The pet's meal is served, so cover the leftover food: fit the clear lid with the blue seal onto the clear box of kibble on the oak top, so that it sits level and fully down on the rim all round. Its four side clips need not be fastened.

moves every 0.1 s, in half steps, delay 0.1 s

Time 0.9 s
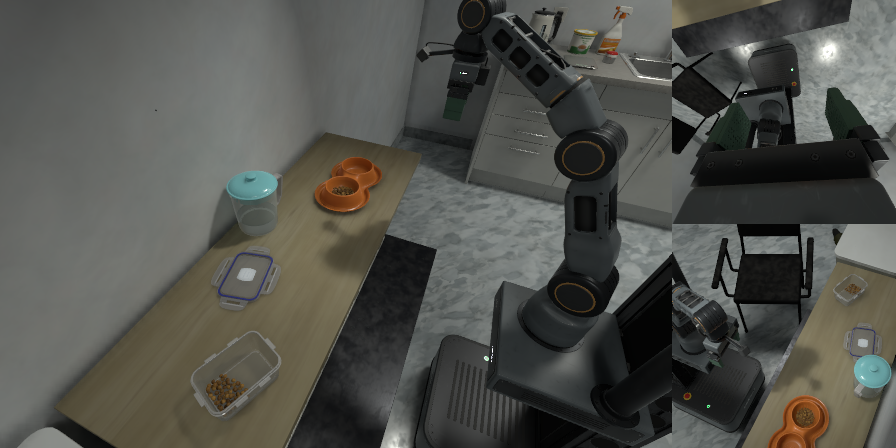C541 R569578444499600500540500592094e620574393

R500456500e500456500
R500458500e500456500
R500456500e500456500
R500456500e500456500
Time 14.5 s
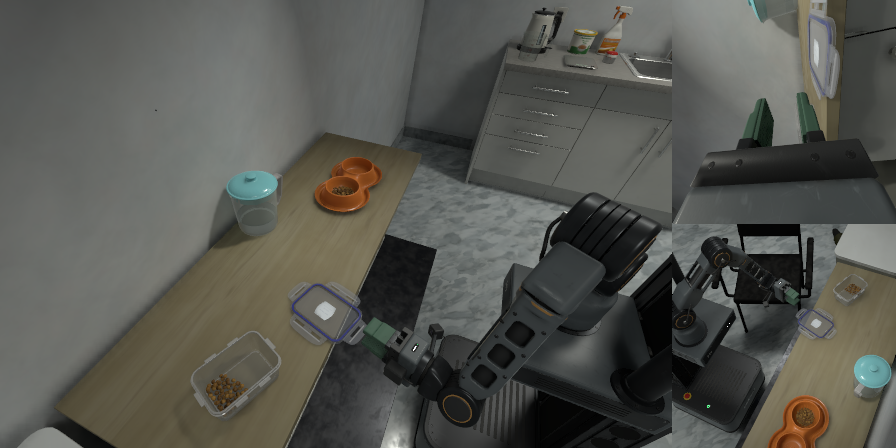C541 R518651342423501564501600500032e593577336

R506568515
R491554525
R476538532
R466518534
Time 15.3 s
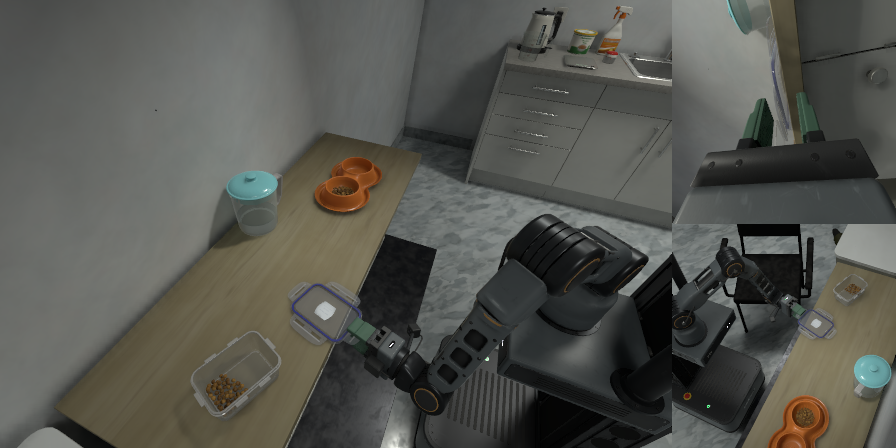C541 R510665353424500565500600500032e582588338

R493500505
hold
hold
hold
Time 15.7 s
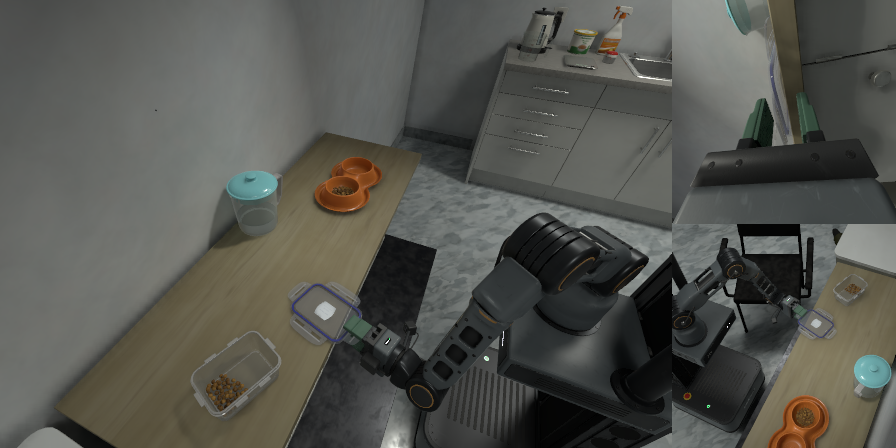C541 R509665354424500565500600500032e581589339

R500498500500500500468
hold
hold
hold
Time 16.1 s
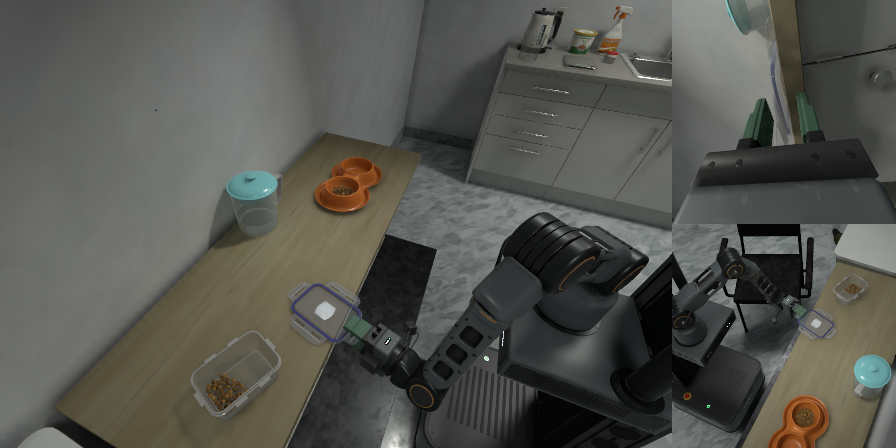C541 R509665354424500565500600500032e581589339

hold
hold
hold
hold
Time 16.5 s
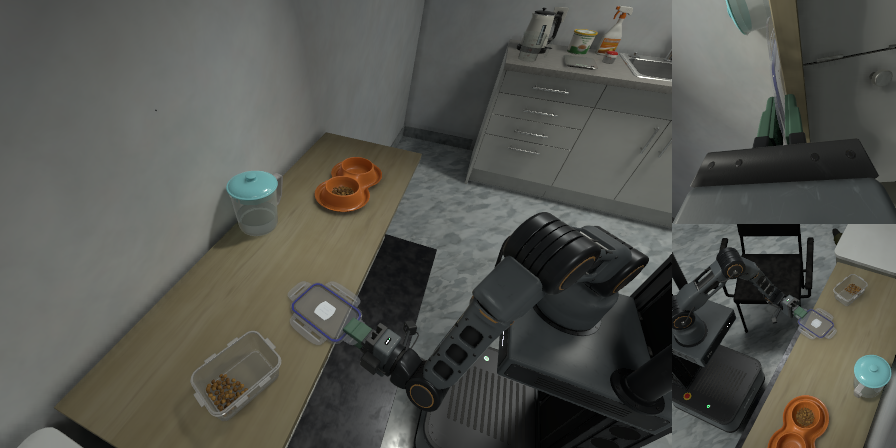C541 R509665354424500565500600500007e581589339

hold
hold
R500490500
R500476500
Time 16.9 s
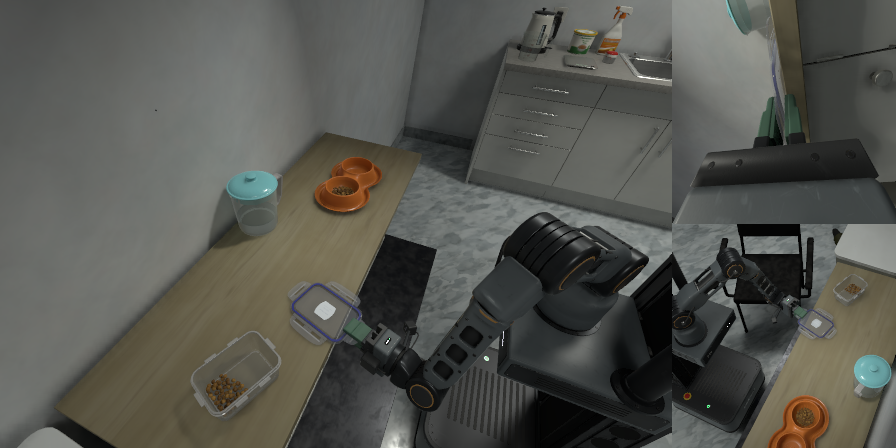C541 R509665354424500565500600500007e581589339

R500454500
R500434500
R497416501500498500500
R492406498500494500500
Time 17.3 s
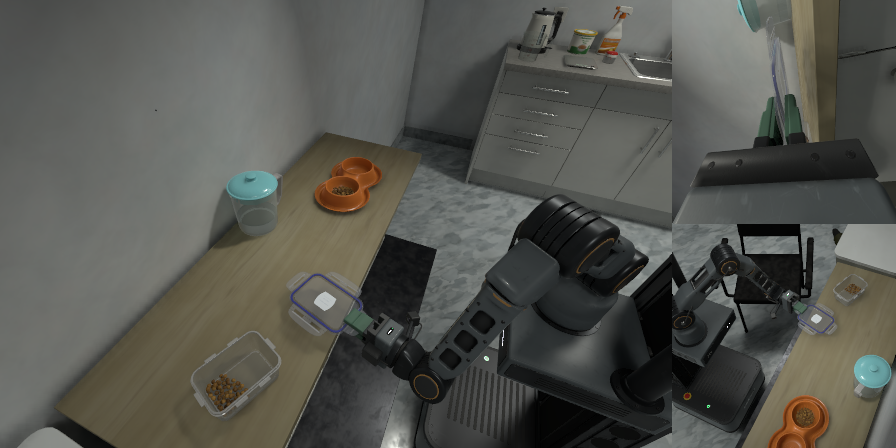C541 R509653353423501564500600499007e585582341

R481414492501484498500
R473432487499472497500
R467460485499466497500
R466482484499466497500
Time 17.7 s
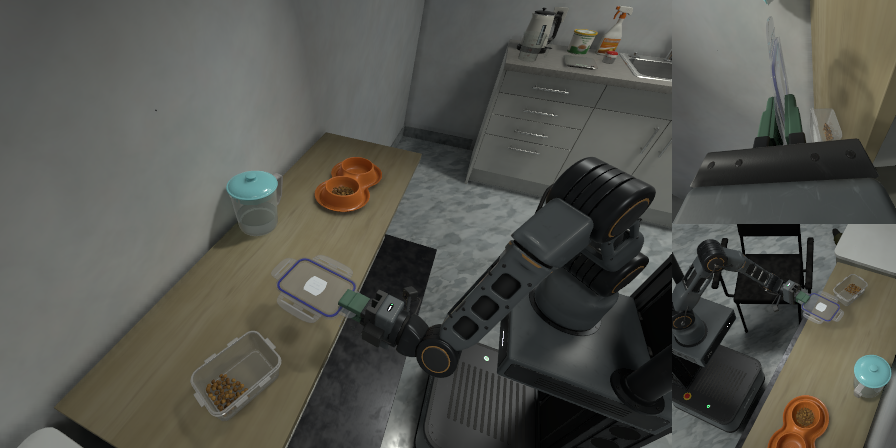C541 R504637352415502552502600499007e594569348

R464494483497466496500
R466496484497464496500
R467498482498464495500
R467498482500464496500
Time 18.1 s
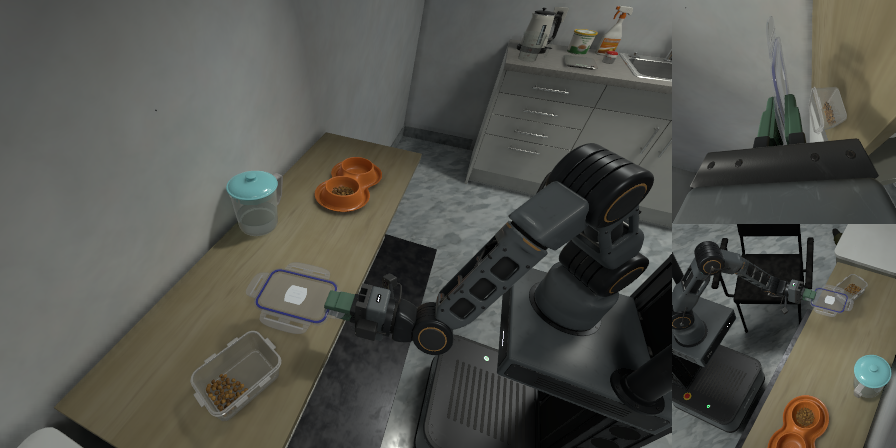C541 R496635348404505528505600499007e595567353

R468496483500464496500
R468496483498464495500
R468496483498464495500
R468498483500466496500
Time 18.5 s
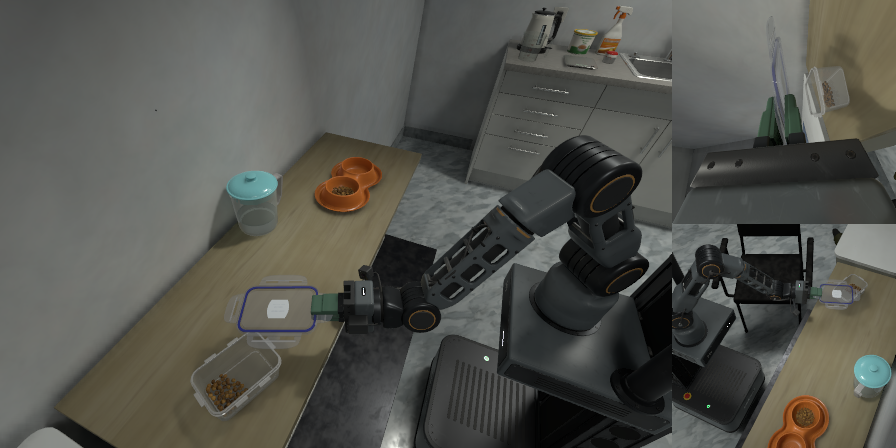C541 R489634344400509501509600500007e594566358

R469496486500468496500
R471496487500468496500
R474498486502468496500
R475498487502470496500
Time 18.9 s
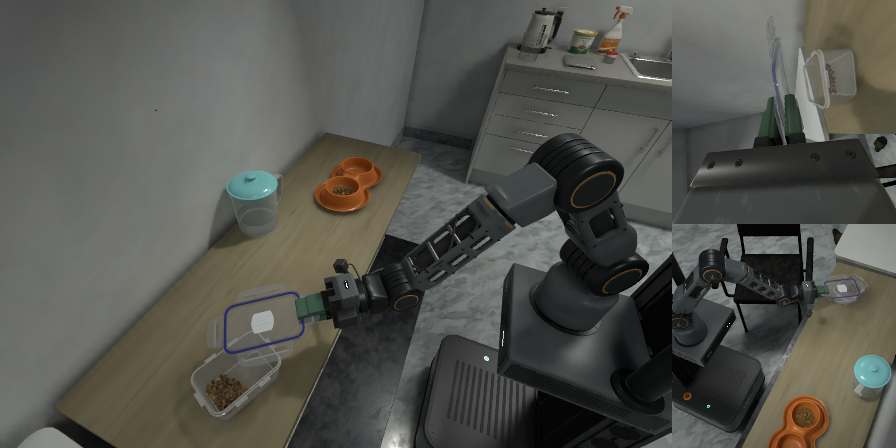C541 R482633341404513477512599503007e591568362

R475496487499472497500
R475498487499472497500
R477498488502472496500
R477496488502472496500
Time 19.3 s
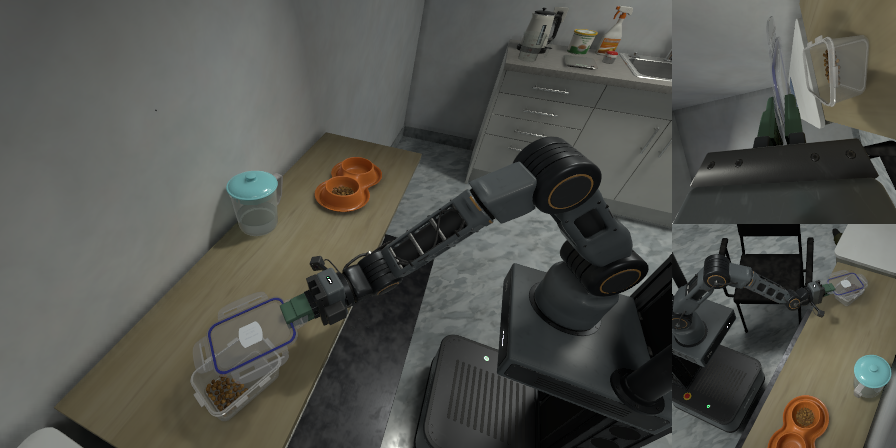C541 R476633338411515456513599506007e587571365

R477494488502470496500
R477498488504470497500
R479498489504474497500
R482498490501478498500
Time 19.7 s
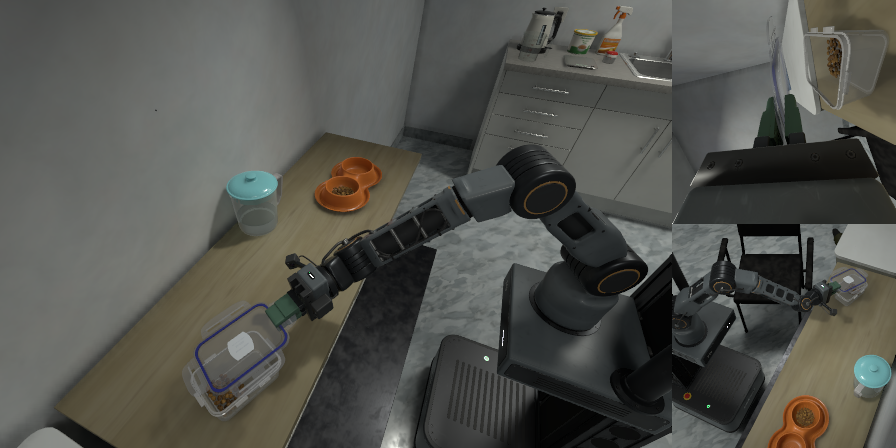C541 R471632335424518438514598512007e582576368

R487498495501484498500
R492498498501490498500
R496498498500494500500
hold
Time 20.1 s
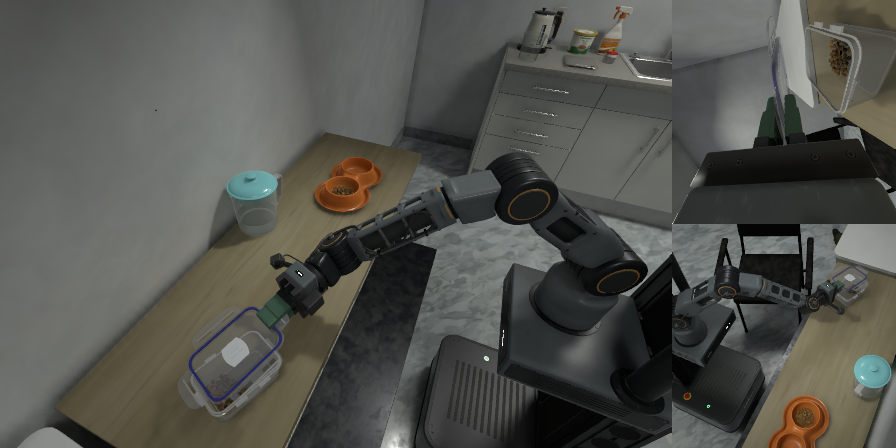C541 R469632334431520430514598514007e578581370

R500500500
hold
hold
hold
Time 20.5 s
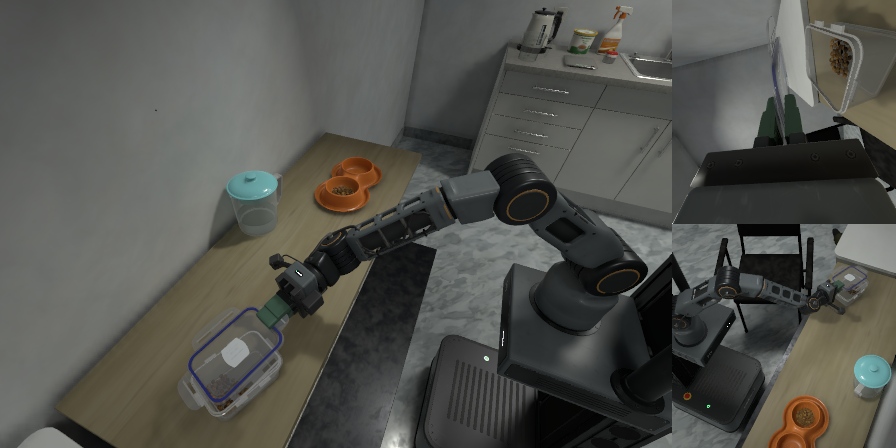C541 R469632334431519430514598514007e578581370

hold
hold
hold
R498508499
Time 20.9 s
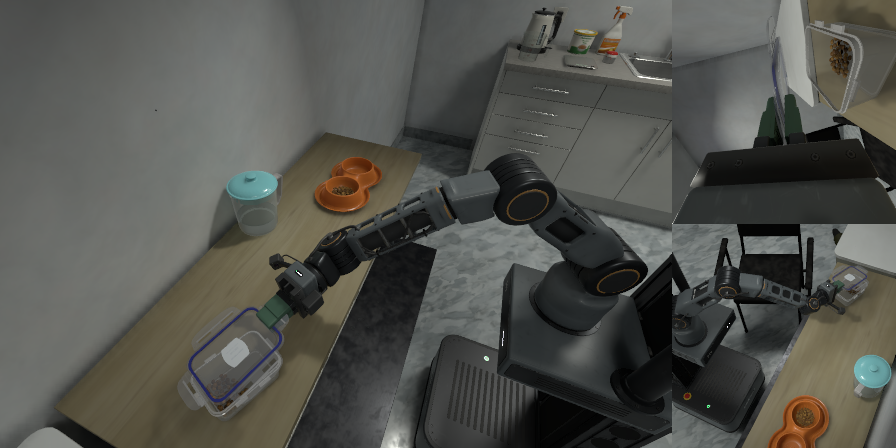C541 R469632334431519430514598514007e578581370

R495520497498502504500
R489536494495502504500
R488546493495504504500
R491546495496502503500
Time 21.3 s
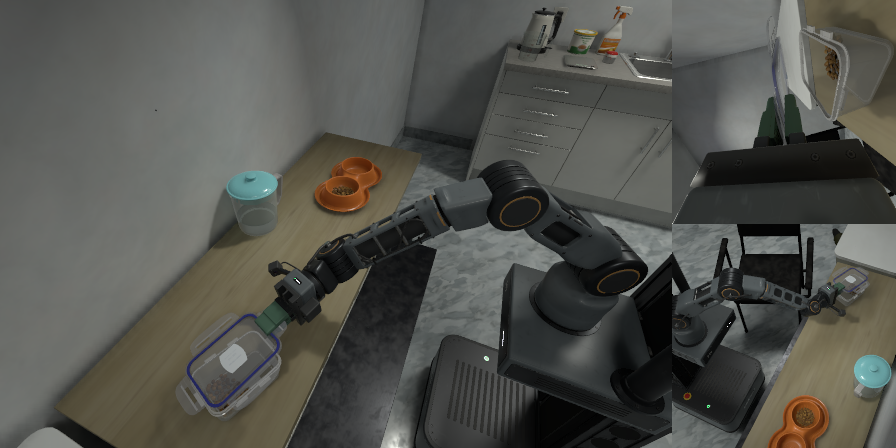C541 R467638333430517430512599512007e576584369

R497538496496502503500
R500524500
R500512500500500500500
R500504500
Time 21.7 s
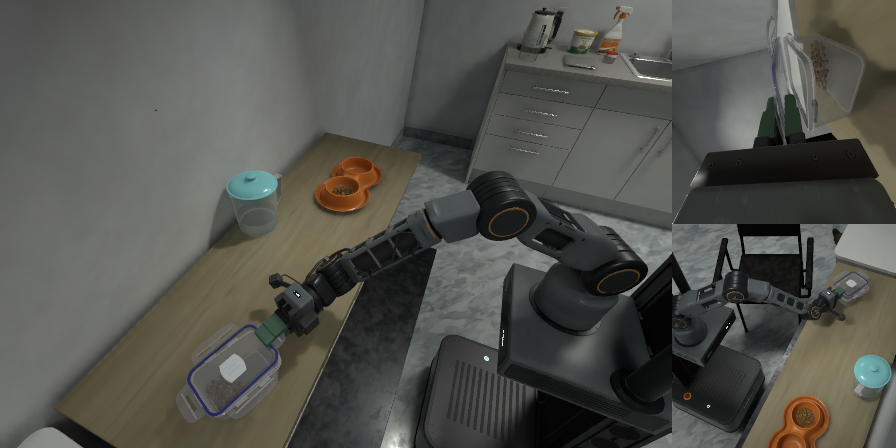C541 R466645332429514431510599510007e573590369

hold
hold
hold
R500500500500500500510
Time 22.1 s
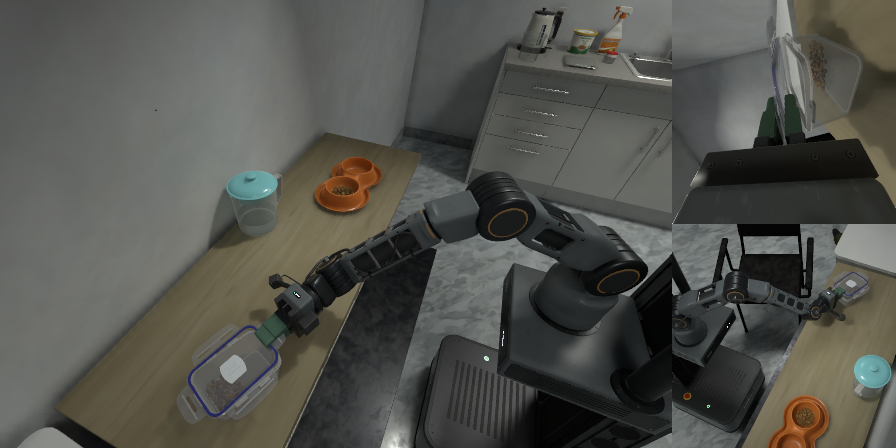C541 R466645332429515431511599510007e572590369

R500500500500500500507
hold
hold
hold
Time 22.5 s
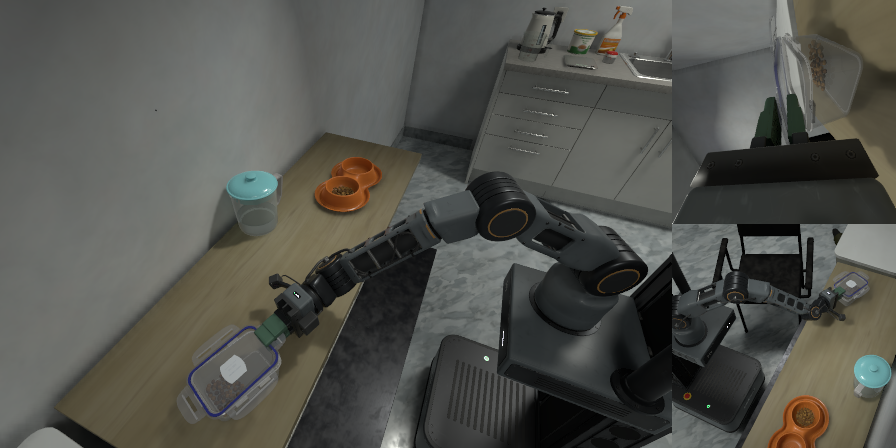C541 R466645332429515431511599510016e572590369

hold
hold
hold
R501500503
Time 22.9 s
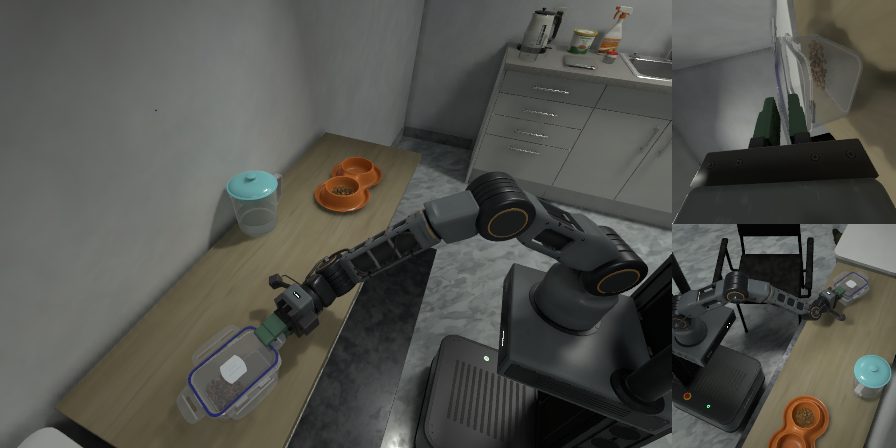C541 R466645332429515431511599510014e572590369

R504500505
R508500507
R510498510
R511502513
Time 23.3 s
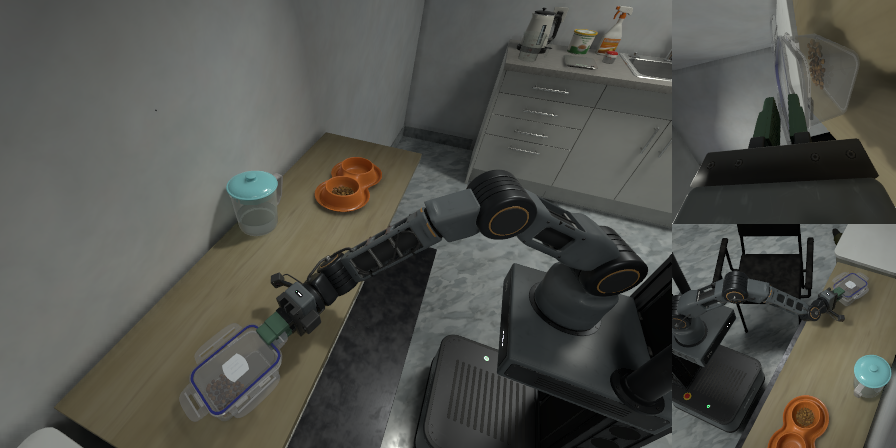C541 R467645333429515431511599510014e573589369

R511504513
R512508511
R512510511
R515510515
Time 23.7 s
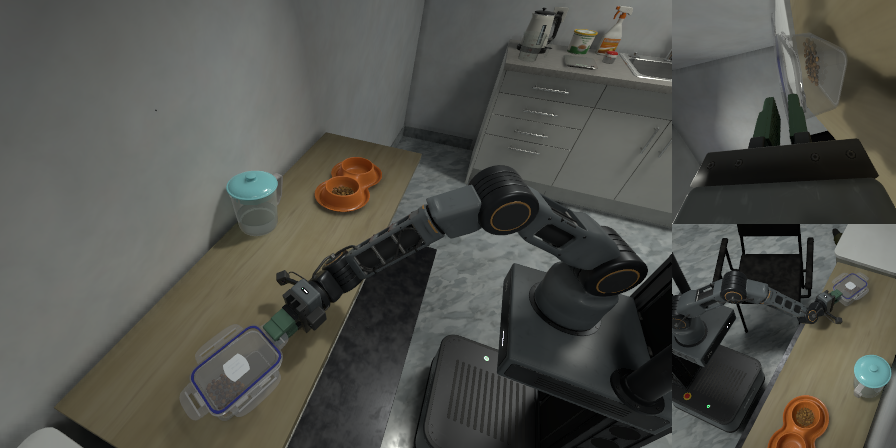C541 R470646336429515431511599510014e574588370

R519508519
R519504519
R516500517
R512498511
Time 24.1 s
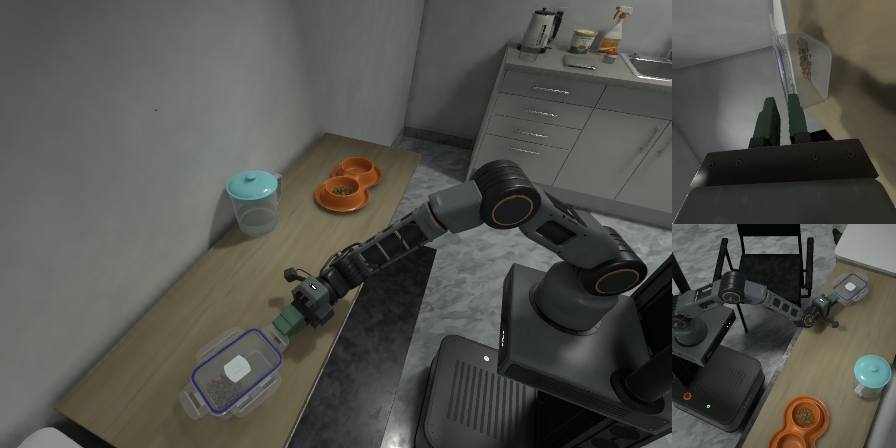C541 R474648340429515431511599510014e575586372

hold
hold
hold
R499486502500500500540
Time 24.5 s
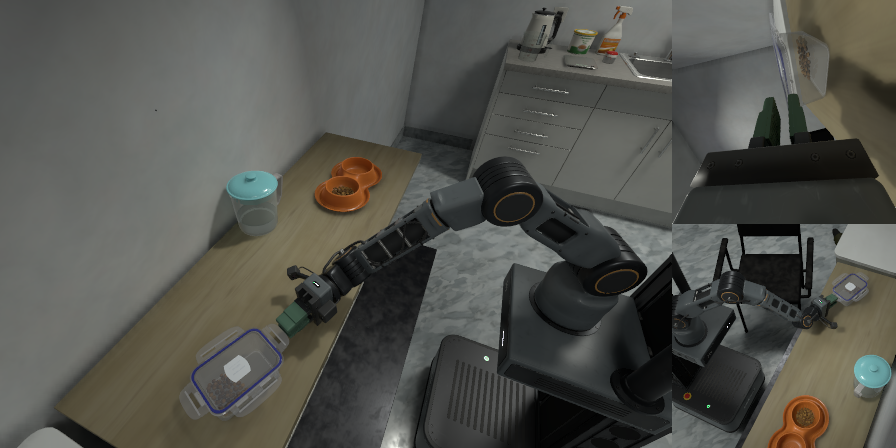C541 R475648341429515431511599510014e575585373

R501470503500500500540
R502446505502500501540
R499428502502500501540
R482424488501506498540
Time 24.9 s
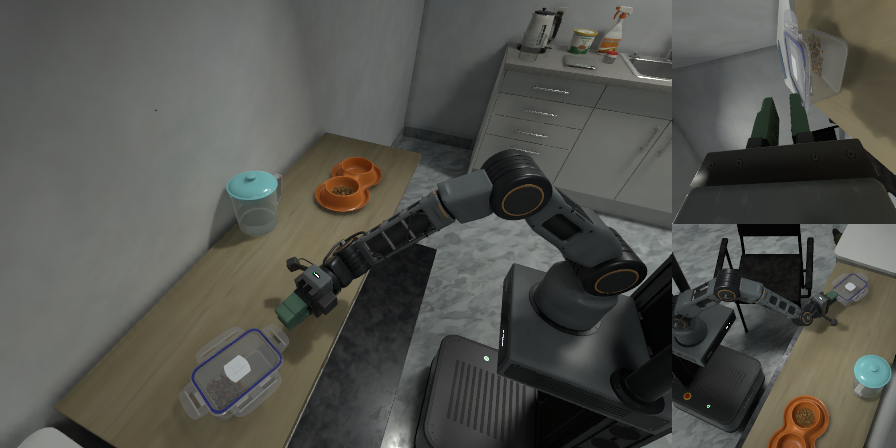C541 R475639341429515431510599511022e578581373

R464436469503512495540
R446464453506518494540
R436492442508520493540
R430508435507522492540
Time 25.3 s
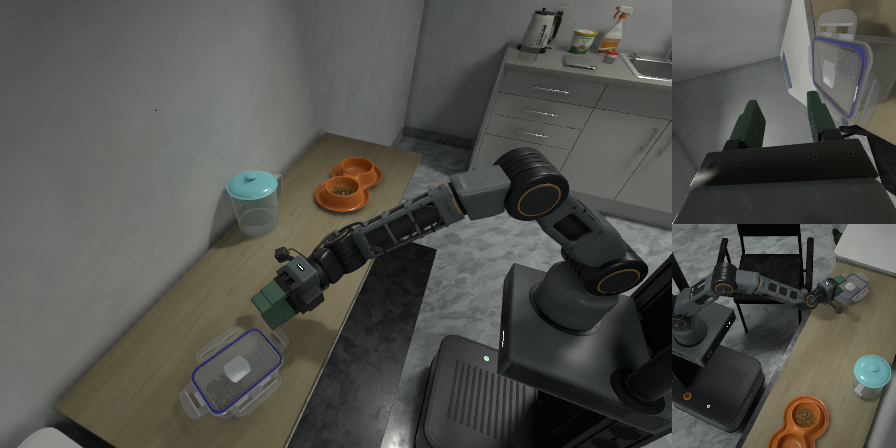C541 R466628334423520439515598512058e580578369

R434510437507522492532
R445518450504518493500
R460526465503514495500
R478526481
